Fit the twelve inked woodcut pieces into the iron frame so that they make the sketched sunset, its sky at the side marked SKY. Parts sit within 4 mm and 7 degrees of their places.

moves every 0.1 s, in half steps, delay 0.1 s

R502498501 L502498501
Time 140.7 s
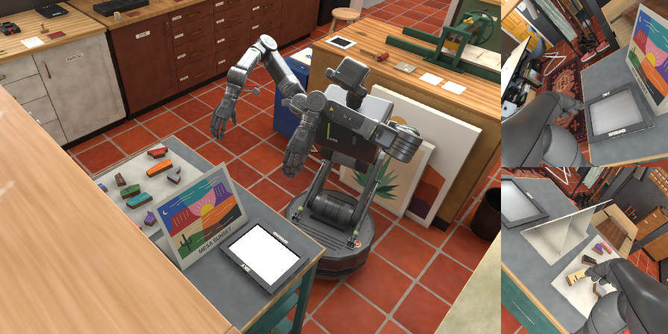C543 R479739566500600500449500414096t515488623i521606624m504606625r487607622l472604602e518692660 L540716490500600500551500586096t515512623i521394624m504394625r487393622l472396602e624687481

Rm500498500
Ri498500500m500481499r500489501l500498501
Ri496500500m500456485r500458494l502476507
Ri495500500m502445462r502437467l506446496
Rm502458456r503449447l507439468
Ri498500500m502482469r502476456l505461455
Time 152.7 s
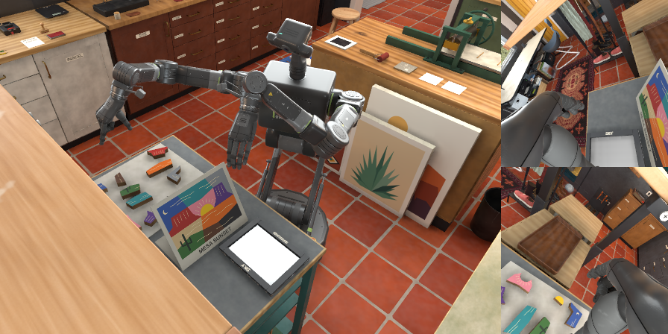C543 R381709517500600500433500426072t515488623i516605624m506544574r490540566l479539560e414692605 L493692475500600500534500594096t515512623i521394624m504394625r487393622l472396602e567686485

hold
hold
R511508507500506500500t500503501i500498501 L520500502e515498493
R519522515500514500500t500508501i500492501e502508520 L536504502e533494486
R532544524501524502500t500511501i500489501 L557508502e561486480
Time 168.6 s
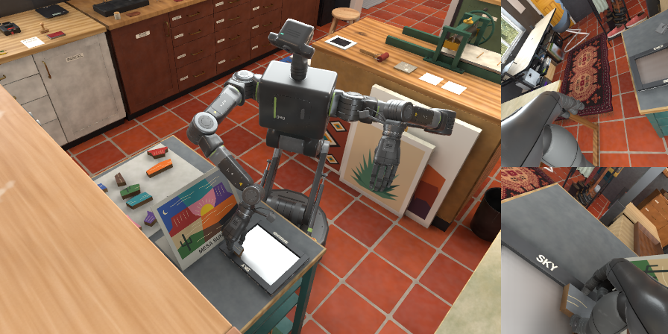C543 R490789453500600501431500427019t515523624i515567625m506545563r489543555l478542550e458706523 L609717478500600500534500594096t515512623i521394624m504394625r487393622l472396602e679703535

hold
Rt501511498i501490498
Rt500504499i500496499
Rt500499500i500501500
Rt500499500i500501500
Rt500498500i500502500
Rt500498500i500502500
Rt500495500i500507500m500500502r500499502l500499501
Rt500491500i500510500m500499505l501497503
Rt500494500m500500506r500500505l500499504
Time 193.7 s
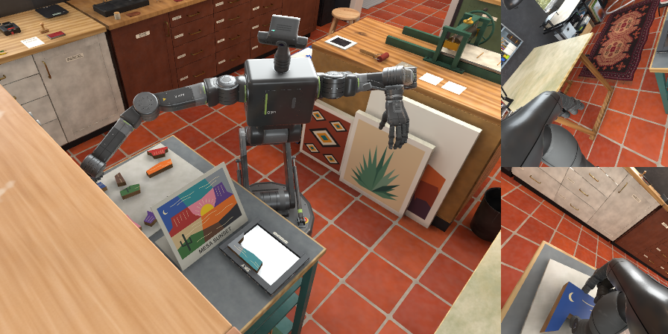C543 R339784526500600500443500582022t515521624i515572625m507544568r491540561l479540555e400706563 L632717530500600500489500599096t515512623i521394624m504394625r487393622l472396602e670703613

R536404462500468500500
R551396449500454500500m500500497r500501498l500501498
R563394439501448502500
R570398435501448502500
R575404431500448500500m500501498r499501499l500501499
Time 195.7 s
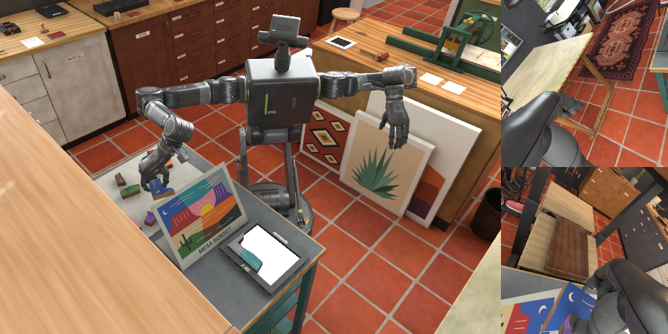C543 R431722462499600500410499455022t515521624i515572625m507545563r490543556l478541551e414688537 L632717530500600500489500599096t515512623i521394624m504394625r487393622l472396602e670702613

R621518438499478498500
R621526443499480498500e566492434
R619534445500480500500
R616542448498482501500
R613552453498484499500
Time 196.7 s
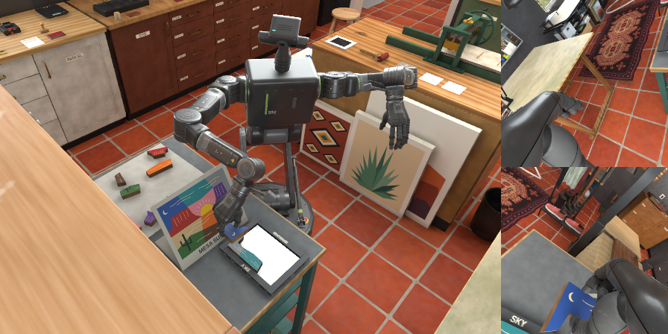C543 R492747436500600501428500431022t515521624i515572625m507545563r490543556l478541551e455696507 L632717530500600500489500599096t515512623i521394624m504394625r487393622l472396602e670702613

R591592475
R587596478
R576594483e595552490
R563584487e587546499
R548564492
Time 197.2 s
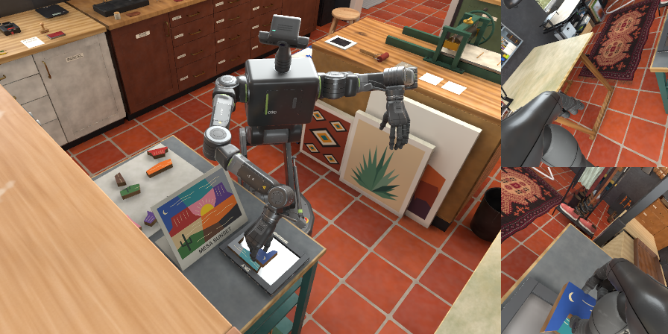C543 R515771430500600501429500429022t515521624i515572625m507545563r490543556l478541551e479710504 L633717530500600501489499599096t515512623i521394624m504394625r487393622l472396602e670702613

R532544495
R514522498
hold
hold
hold
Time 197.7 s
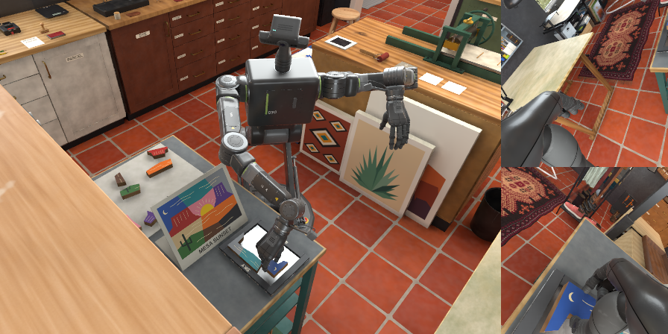C543 R521780429500600500429500429022t515521624i515572625m507545563r490543556l478541551e486714505 L632717530500600500489500599096t515512623i521394624m504394625r487393622l472396602e670702613

hold
R496498501
R495498504
R495498504
hold
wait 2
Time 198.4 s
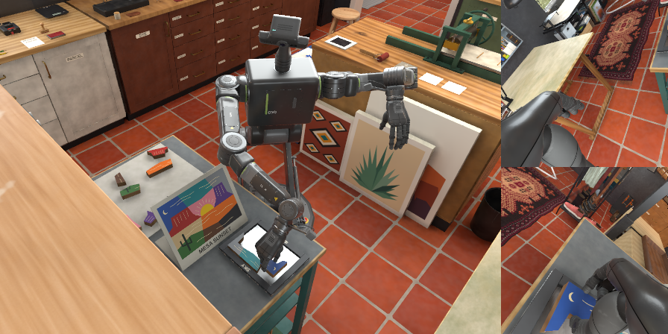C543 R521780429500600500429500429022t515521624i515572625m507545563r490543556l478541551e486714505 L632717530500600500489500599096t515512623i521394624m504394625r487393622l472396602e670702613

R499506502
R499518502
R499528502
R498532501
R498528501500498500500
R496520501
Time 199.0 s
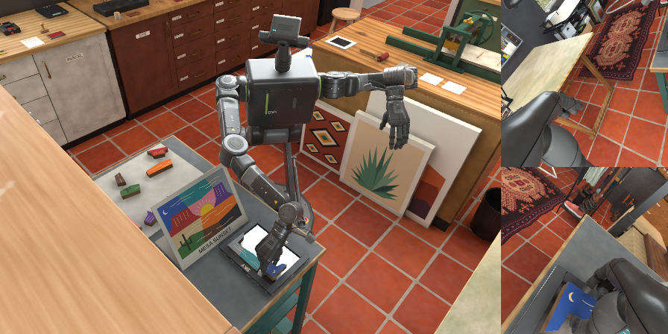C543 R521786429500600500429500429022t515521624i515572625m507545563r490543556l478541551e488718506 L632717530500600500489500599096t515512623i521394624m504394625r487393622l472396602e670702613

R494510495
R488504489
R488502487
R489500491
hold
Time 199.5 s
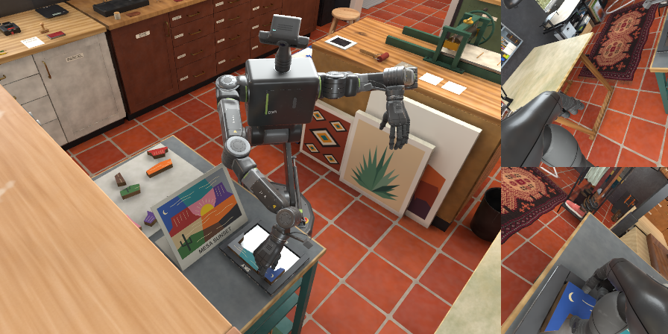C543 R519789427500600500430500429022t515521624i515572625m507545563r490543556l478541551e490720506 L632717530500600500489500599096t515512623i521394624m504394625r487393622l472396602e670702613

hold
R498498501
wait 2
Rt501511498i502489498
Rt500504500i500496500
Rt500499500i500501500
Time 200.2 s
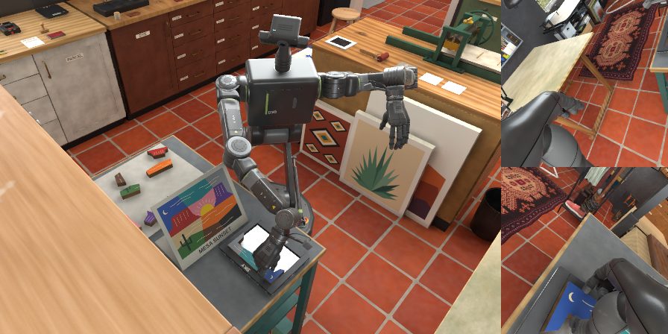C543 R519789426500600500430500429023t515521624i515572625m507545563r490543556l478541551e490720506 L632717530500600500489500599096t515512623i521394624m504394625r487393622l472396602e670702613

Rt500499500i500501500
R498498501t500499500i500502500
Rt500498500i500502500
Rt500495500i500506500m500500502r500499501l500499501
Ri500505500m500499506r500500503l500499504
Rt500498500r500498506l500499503
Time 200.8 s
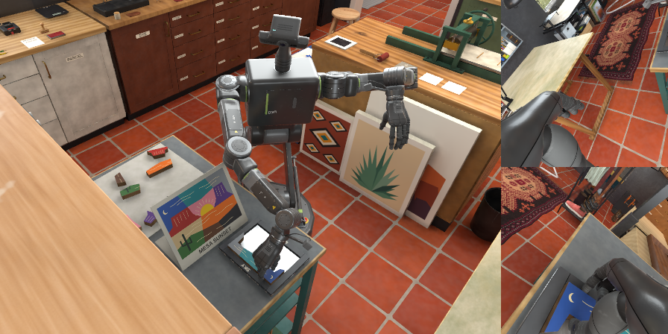C543 R519789426500600500430500429030t515516624i515577626m507545564r490543557l478541552e490720506 L632717530500600500489500599096t515512623i521394624m504394625r487393622l472396602e670702613

Rm500500506r500499503l501499506
Rm500500506r500497504
Rr500498504l501499504
R499494502l500500502
R499480502m499500501l500500501
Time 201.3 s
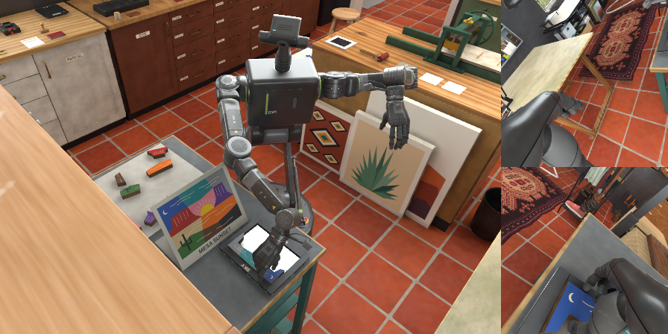C543 R519789426500600500430500429032t515515624i515579626m507544573r490539564l479539559e490720506 L632717530500600500489500599096t515512623i521394624m504394625r487393622l472396602e670702613

R496460501r500501501
R488434508m500500501r500501501
R474414516500498500500r500501501e433442487
R456398528500496500500e408430492
R440392537500494500500e394430501
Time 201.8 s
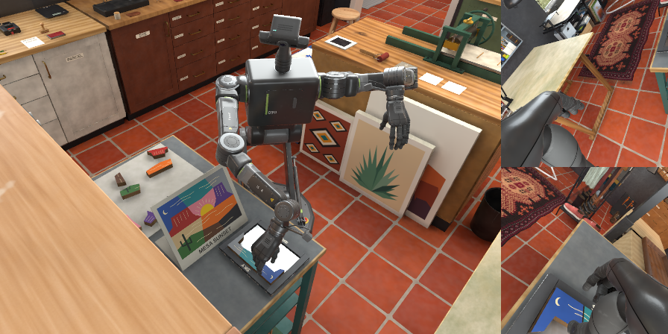C543 R515774428500600500431499428032t515515624i515579626m506544574r490540566l478539559e476709504 L632717530500600501489499599096t515512623i521394624m504394625r487393622l472396602e670703612

R430390544502494499500e388436515
R425396548502492499500e394442522
R421400549502492499500e397446531
R416406553502492499500e399454539
R411412556502492499500e398458550
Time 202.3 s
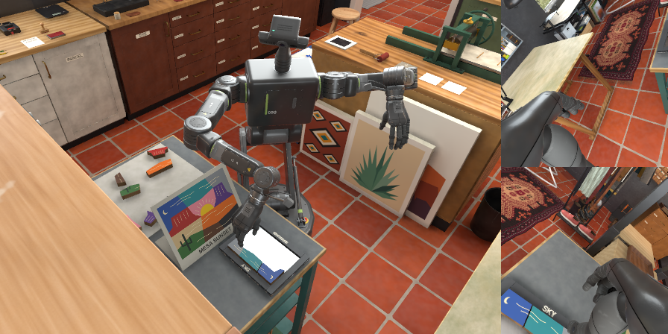C543 R497748439500600499435499424032t515515624i515579626m506544574r490540566l478539559e448694510 L632717530500600501489499599096t515512623i521394624m504394625r487393622l472396602e670703613

R405420560502492499500e400466557
R400428564502490499500e398476569
R396436565502490499500e402484576
R393448568502490501500e406492583
R391456569502492501500e412502589
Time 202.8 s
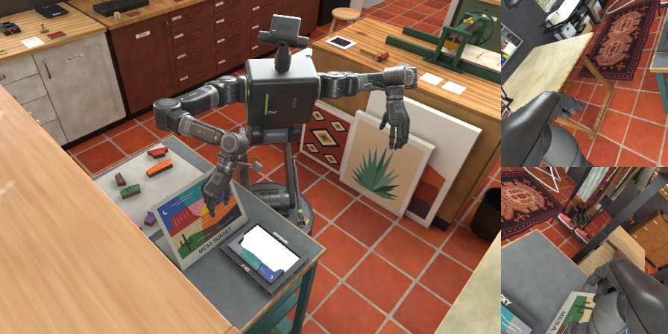C543 R472729455500600499442500419032t515515624i515579626m506544574r490540566l478539559e422688527 L632717530500600500489500599096t515512623i521394624m504394625r487393622l472396602e670703613

R387464570500492500500e419510598
R389472569500490500500
R397484567502490499500
R411488556502492499500
R437492540500492500500
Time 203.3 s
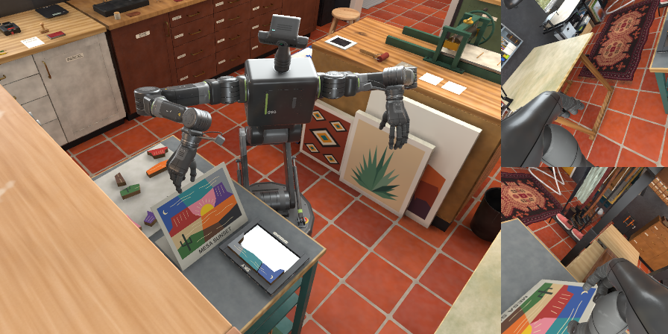C543 R442722473500600499449500414032t515515624i515579626m506544574r490540566l478539559e404694552 L632717530500600500489500599096t515512623i521394624m504394625r487393622l472396602e670702613

R461494524501490502500
R482496510
R494498502
hold
hold
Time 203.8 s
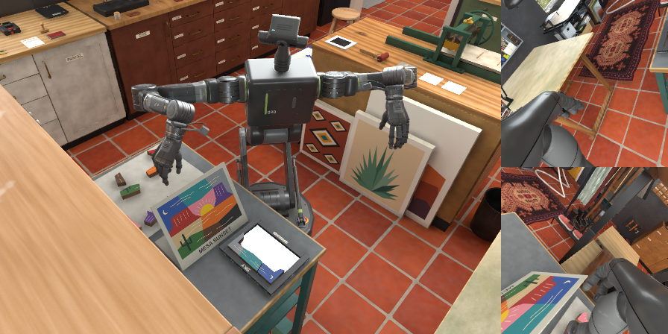C543 R437721476500600500453499412032t515515624i515579626m506544574r490540566l478539559e401696558 L632717530500600500489500599096t515512623i521394624m504394625r487393622l472396602e670702613

R500498500
hold
R502498499
hold
R501500498
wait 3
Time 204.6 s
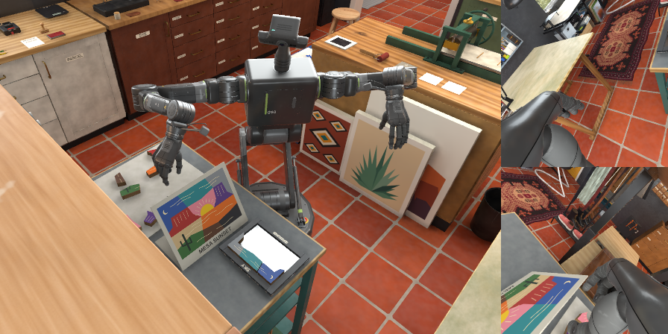C543 R437721476500600500453500412032t515515624i515579626m506544574r490540566l478539559e402695558 L632717530500600500489500599096t515512623i521394624m504394625r487393622l472396602e670702613

B503503497
B510511487
B521521474
B531531462
B538538453
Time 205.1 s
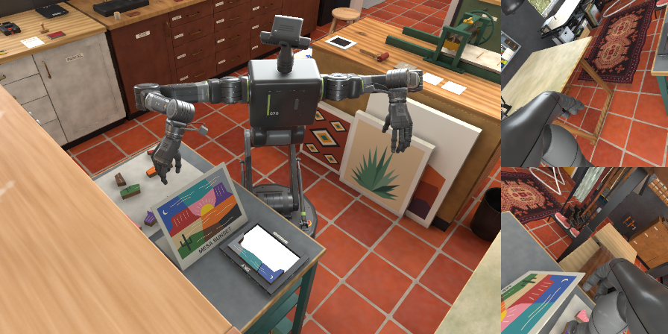C543 R436721477500600499447499415032t515515624i515579626m506544574r490540566l478539559e408695559 L635717517501600500495500600096t515512623i521394624m504394625r487393622l472396602e679702597

B541541449
B541540449
B537535455
R495500504 B529528464
B518519477
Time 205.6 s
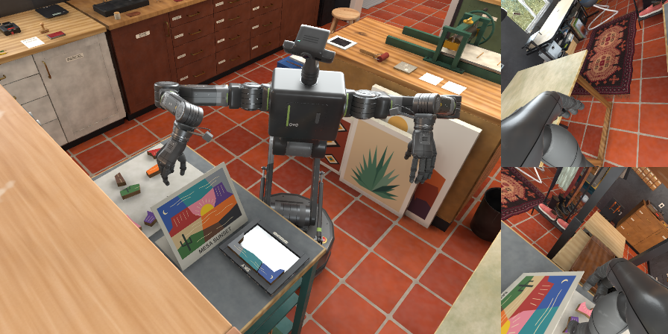C543 R439721475499600500433500426032t515515624i515579626m506544574r490540566l478539559e423696564 L641718479500600501513499599096t515512623i521394624m504394625r487393622l472396602e697702554

B507508490
hold
hold
hold
hold
